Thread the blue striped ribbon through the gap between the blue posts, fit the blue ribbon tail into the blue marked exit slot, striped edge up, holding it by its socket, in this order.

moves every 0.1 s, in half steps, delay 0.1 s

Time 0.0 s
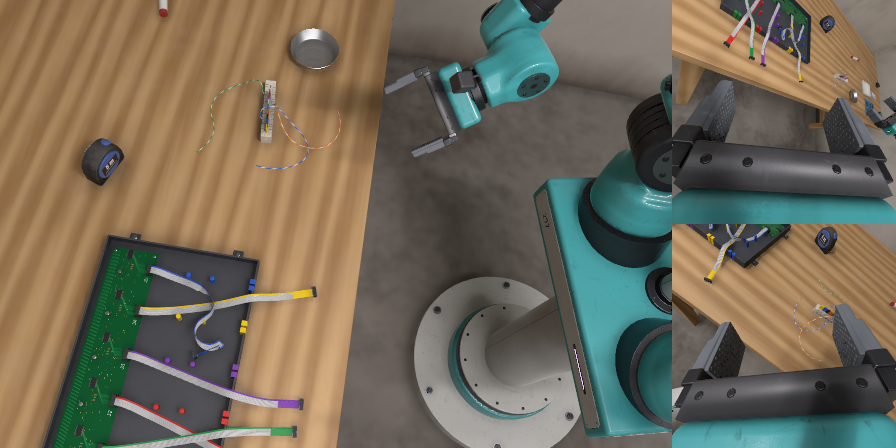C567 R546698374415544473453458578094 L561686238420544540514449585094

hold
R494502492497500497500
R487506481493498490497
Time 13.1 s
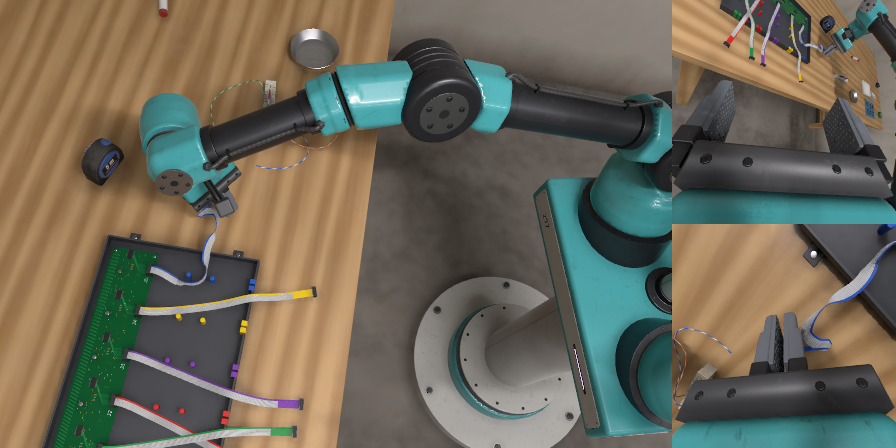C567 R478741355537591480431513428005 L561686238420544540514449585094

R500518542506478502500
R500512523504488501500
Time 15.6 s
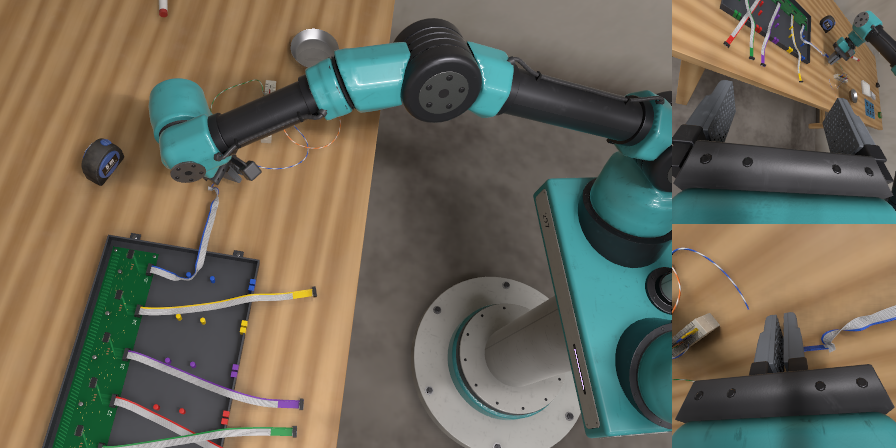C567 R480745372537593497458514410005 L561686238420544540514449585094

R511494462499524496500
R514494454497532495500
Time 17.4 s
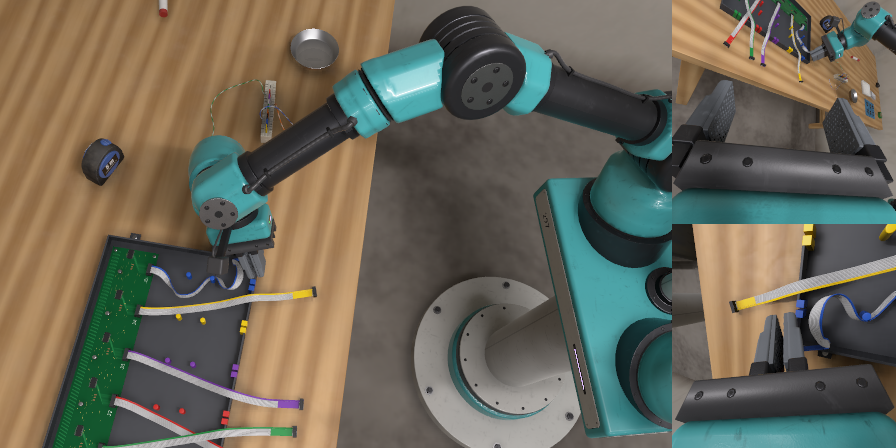C567 R493739323528583451404528494005 L561686238420544540514449585094

R512502458496526493500
R508500471497518495500
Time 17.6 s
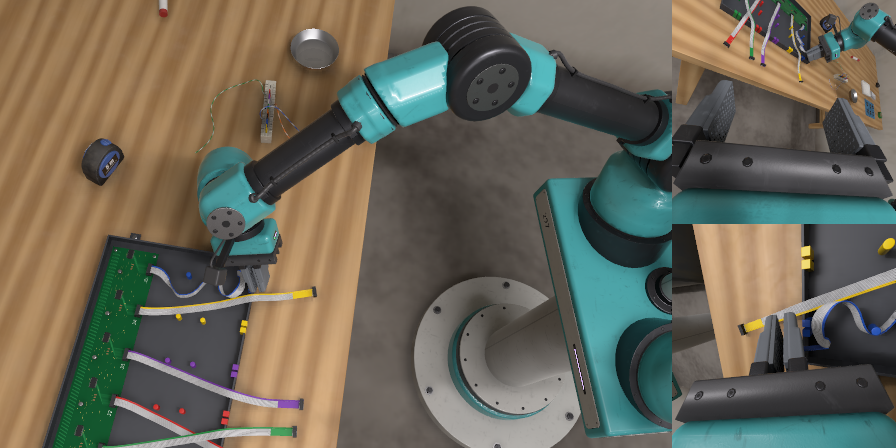C567 R494739318524581446405531505005 L561686238420544540514449585094

R504500487499510498500
hold
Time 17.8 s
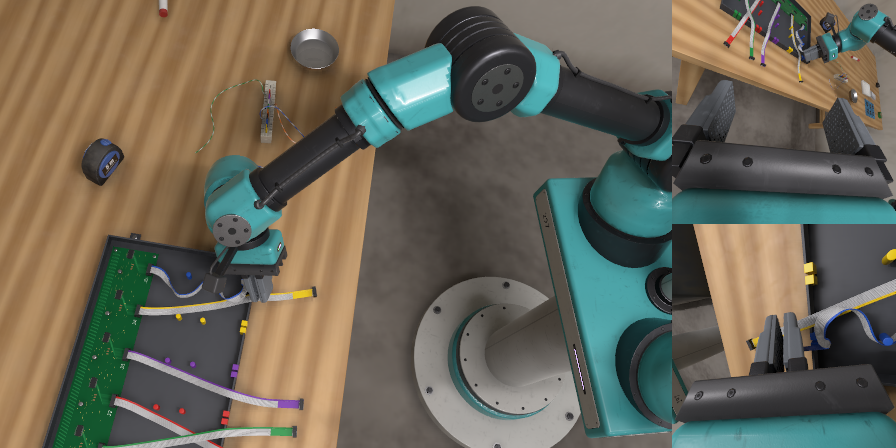C567 R495739314522580444407534512005 L561686238420544540514449585094

hold
hold
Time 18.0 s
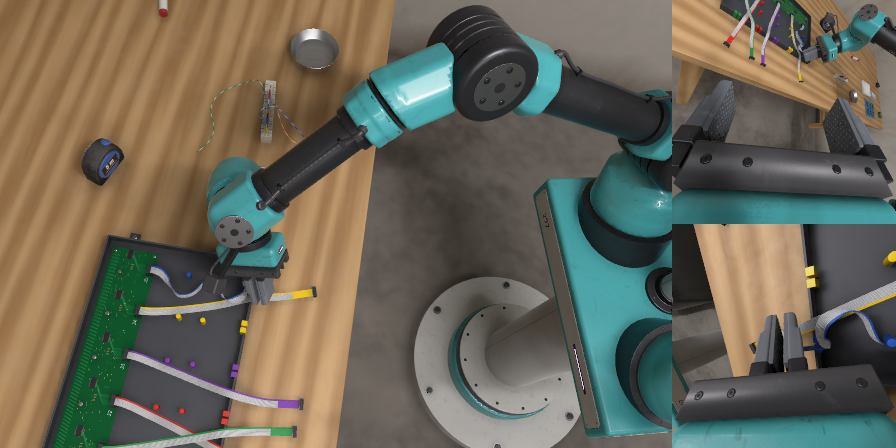C567 R496739314521580443407534513005 L561686238420544540514449585094

R498504501498500501500
R495508503496500501500
R493510504
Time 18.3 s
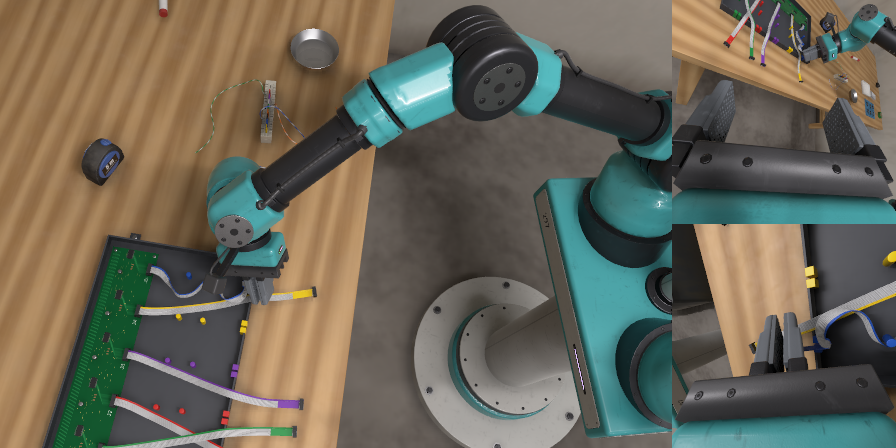C567 R495740314521579443407534513005 L561686238420544540514449585094

R495508503498498499500
R496508501
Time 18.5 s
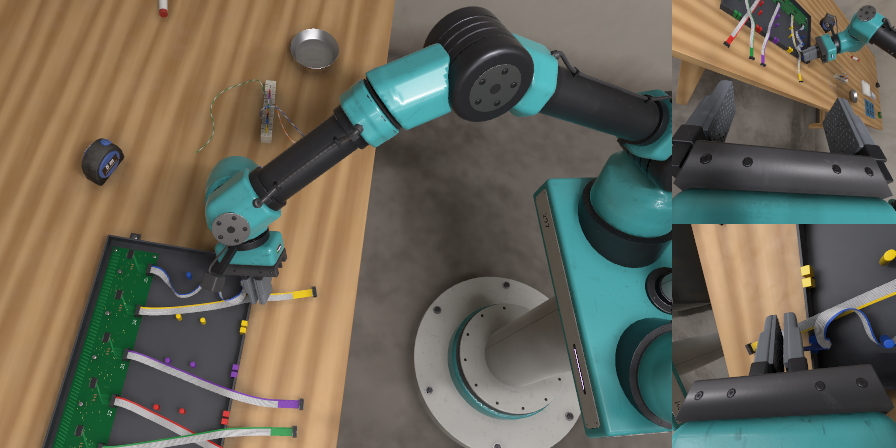C567 R495741314521579442407534513005 L561686238420544540514449585094

R496510501
hold
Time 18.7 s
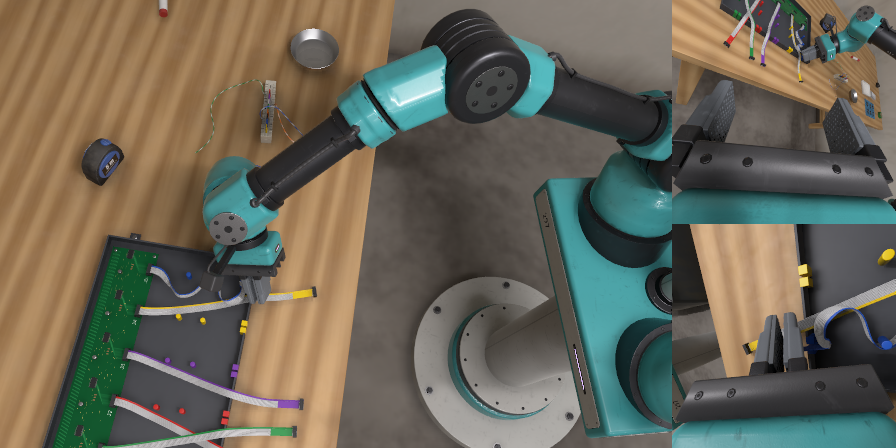C567 R494742315521578442407534512005 L561686238420544540514449585094

hold
hold
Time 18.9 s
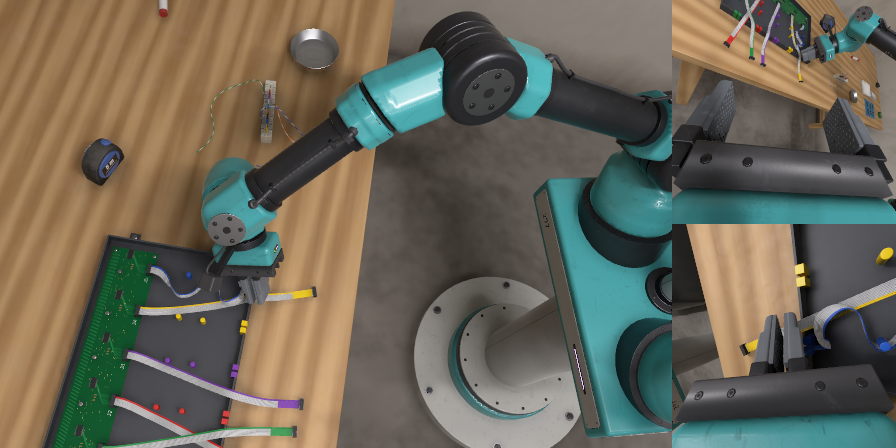C567 R494742315521578442407534512005 L561686238420544540514449585094

R502508499500502506500
R502514499501502511500
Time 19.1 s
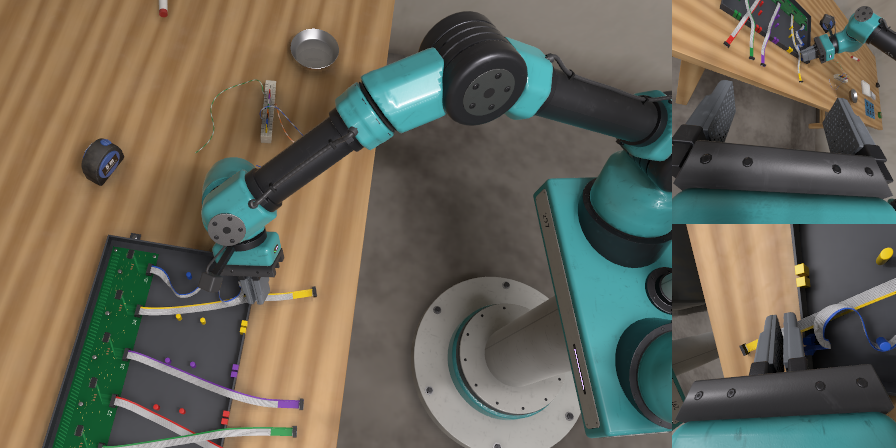C567 R494742315521578442407534512005 L561686238420544540514449585094

R502514499502500513500
R502510499502500515500
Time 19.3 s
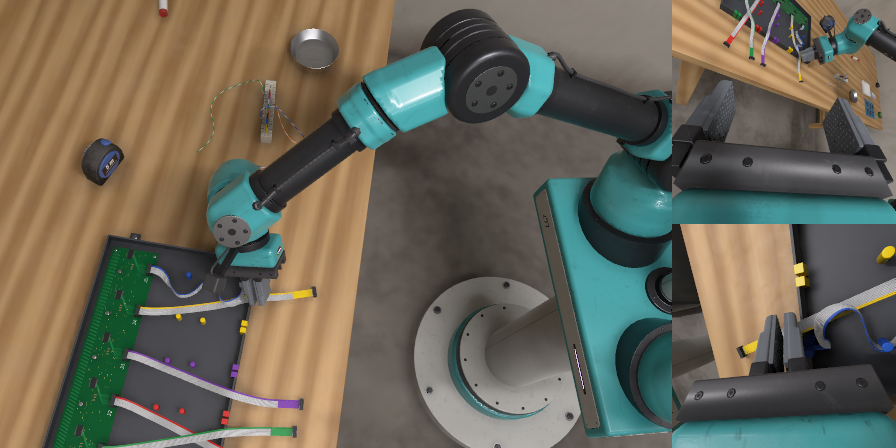C567 R494744314518579442406530513005 L561686238420544540514449585094

R504510499502500521500
R504512499504500528500
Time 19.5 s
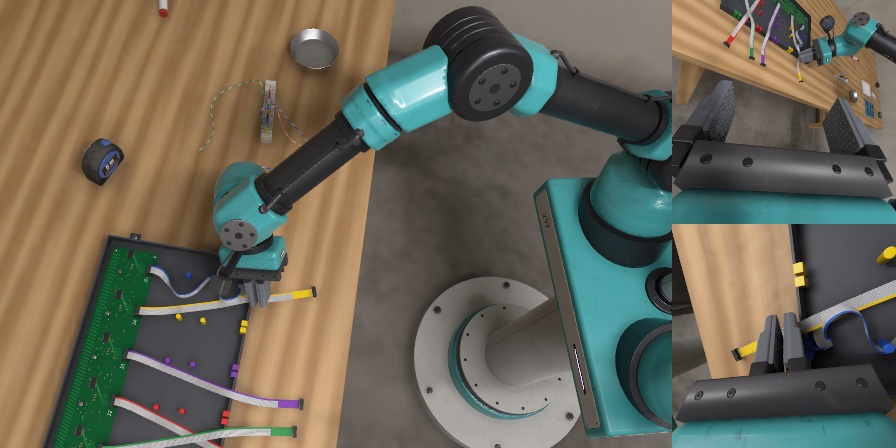C567 R494745314513581442404525513005 L561686238420544540514449585094

R504512499506500531500
R504510501504500528500
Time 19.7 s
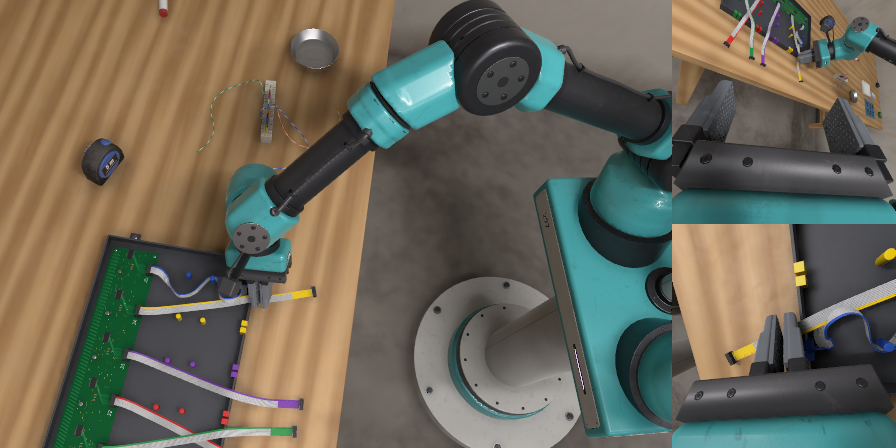C567 R495747314505582443402514513005 L561686238420544540514449585094

R504506501503500518500
hold
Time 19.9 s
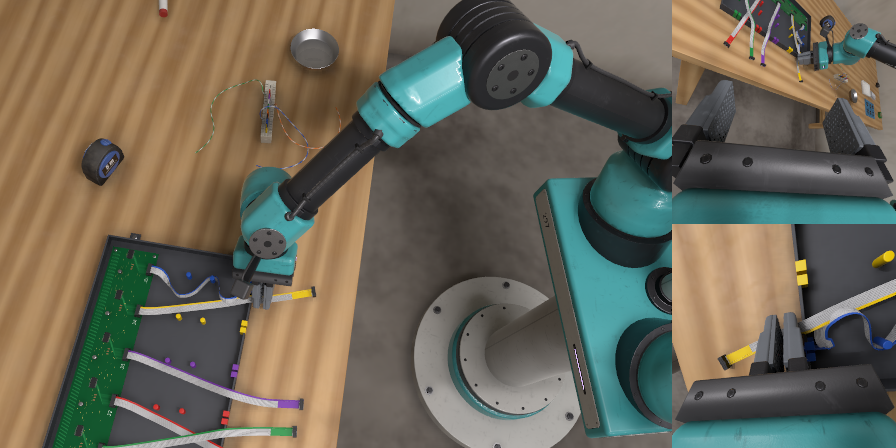C567 R495748314495583445401503513005 L561686238420544540514449585094

hold
hold
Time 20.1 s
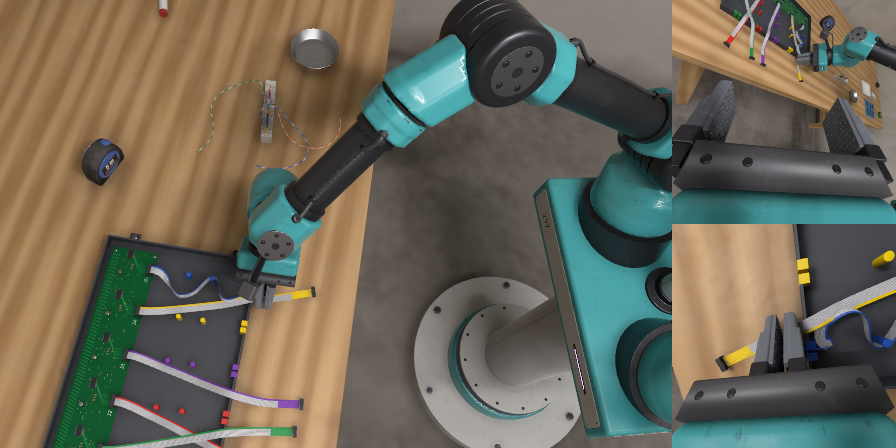C567 R496748314493584445401500513005 L561686238420544540514449585094

R501502498498500499510
R501502498498500499507
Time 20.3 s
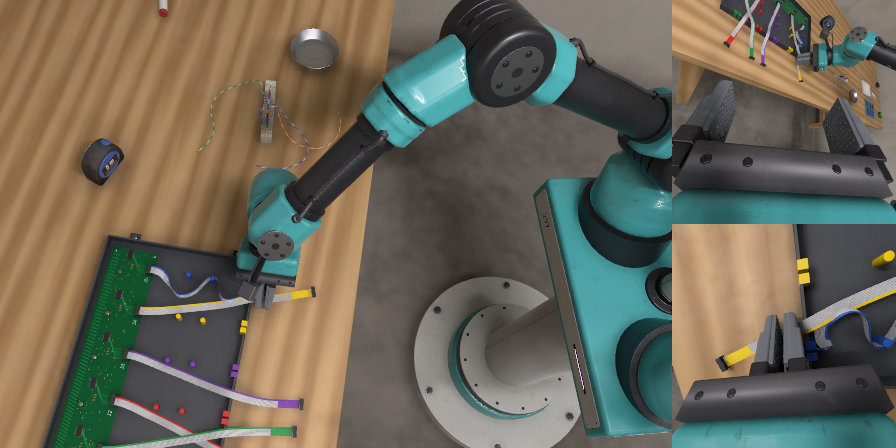C567 R496748314493584445401500513005 L561686238420544540514449585094

R502500501
hold
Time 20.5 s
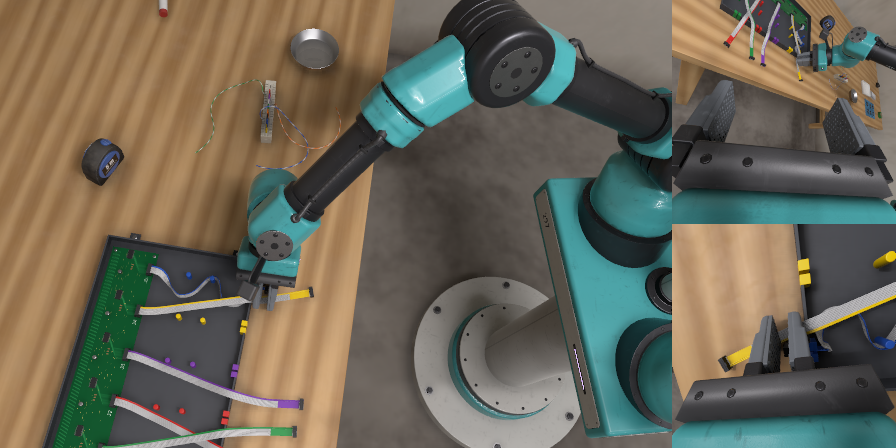C567 R496748314493583445401501513012 L561686238420544540514449585094

R502500501
R501498498
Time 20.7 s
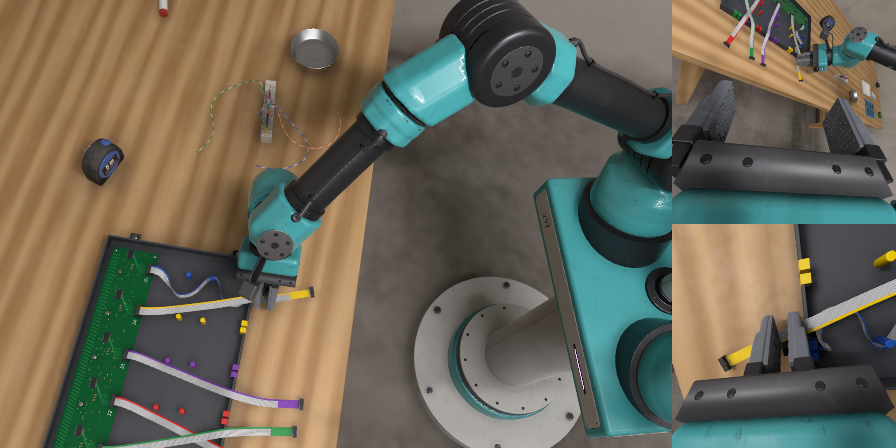C567 R496748314493583445401501513012 L561686238420544540514449585094

R500490500
R500480500
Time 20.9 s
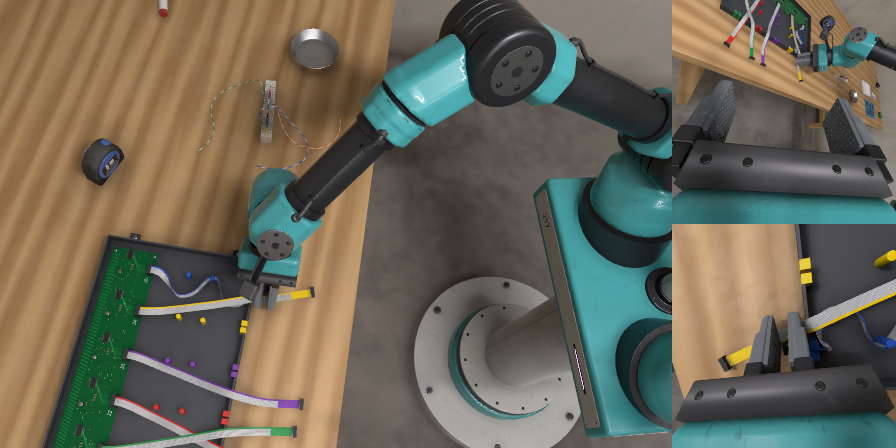C567 R496748314493583445401501513012 L561686238420544540514449585094

R501472502
R505470506498500499512
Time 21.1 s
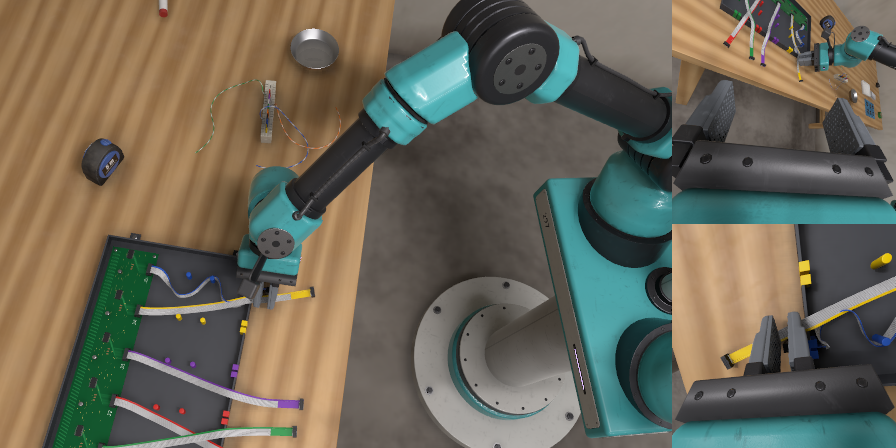C567 R496746314493583445401501513012 L561686238420544540514449585094

R512464516494500500500
R517456526491500502523
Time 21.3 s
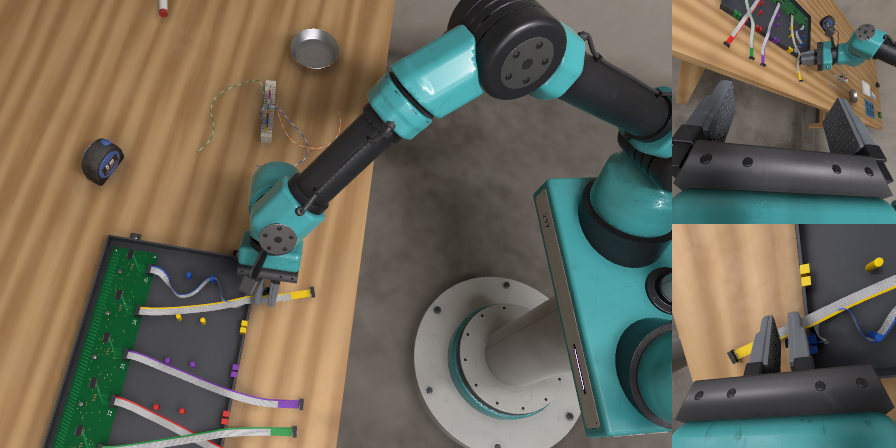C567 R497742315493583444401501513014 L561686238420544540514449585094

R523450536487500502500
R526448539485500502518
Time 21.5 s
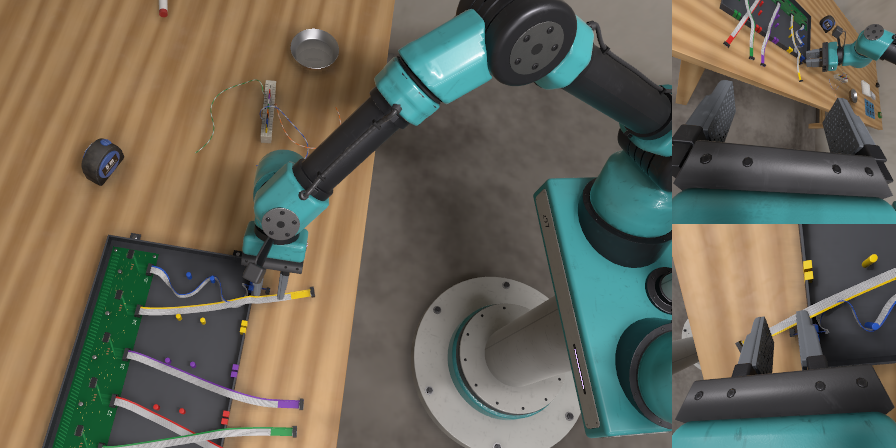C567 R498738317493581442401500513032 L561686238420544540514449585094

R527446541485500502500
R527450537485500502500
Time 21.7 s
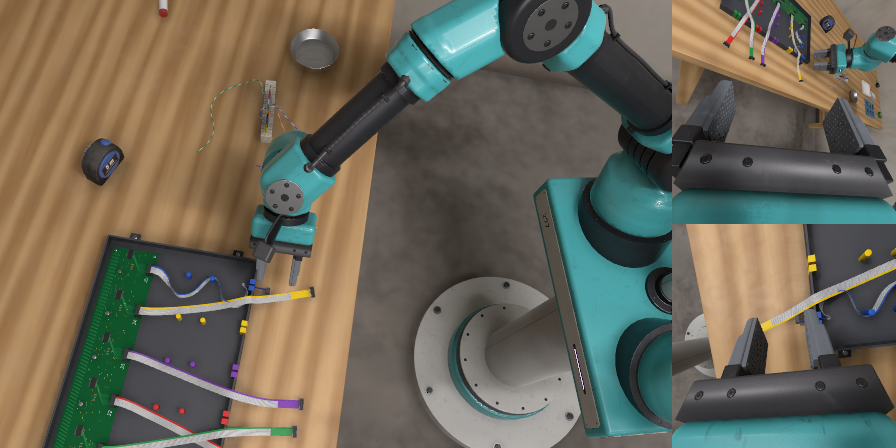C567 R501732322492577437401500513046 L561686238420544540515449585094

R515470525489500501500
hold
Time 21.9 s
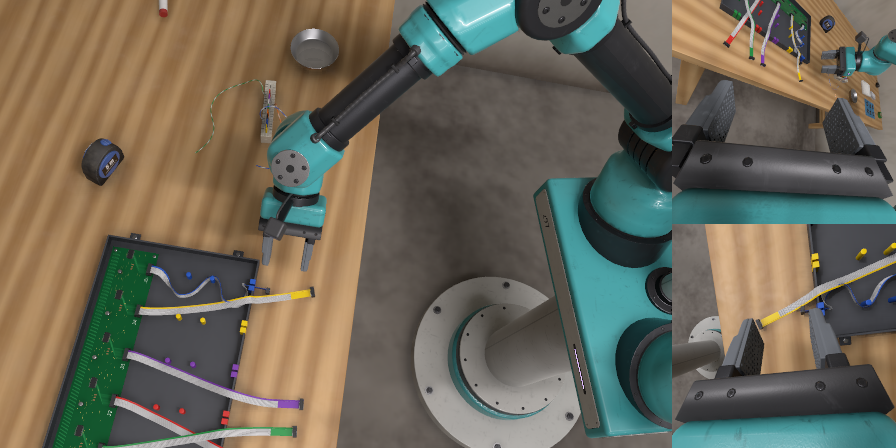C567 R504726326491574433401500513050 L561686238420544540514449584094

hold
hold
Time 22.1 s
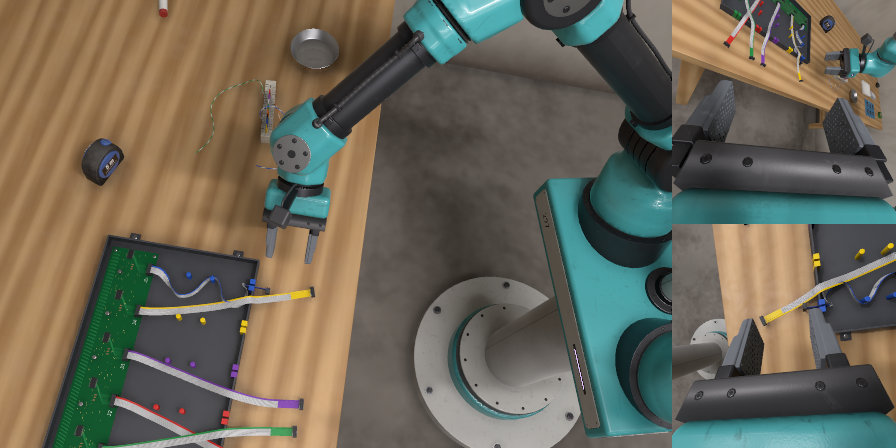C567 R505725327491572431401500513050 L561686238420544540514449585094

hold
hold
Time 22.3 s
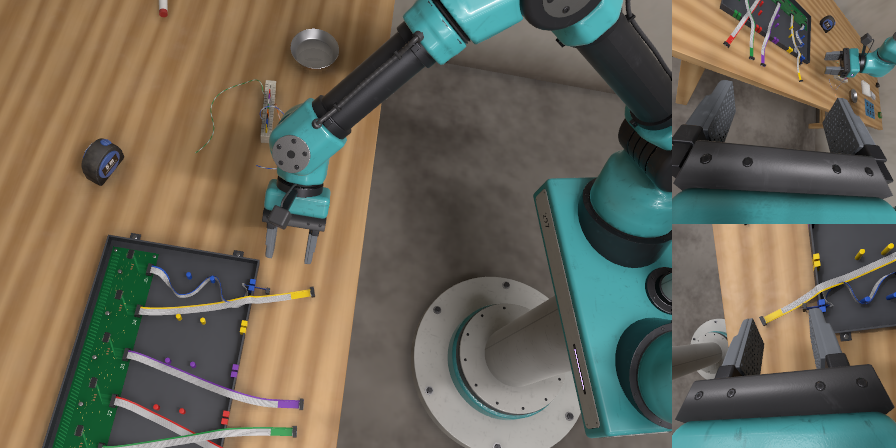C567 R505725327491572431401500513050 L561686238420544540514449585094

hold
hold
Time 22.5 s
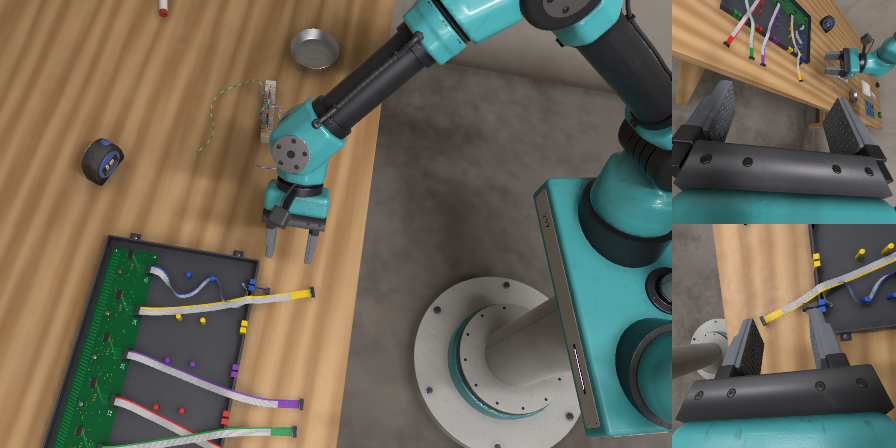C567 R505725327491572431401500513050 L561686238420544540514449585094

hold
hold
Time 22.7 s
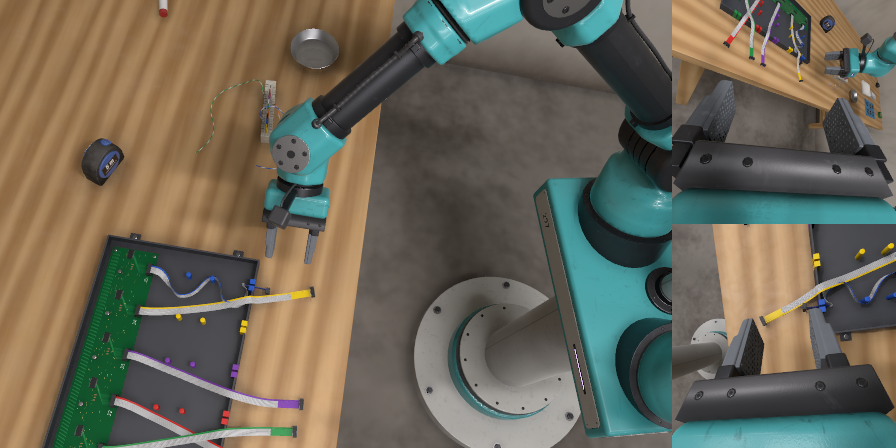C567 R505725327491572431401500513050 L561686238420544540514449585094

done
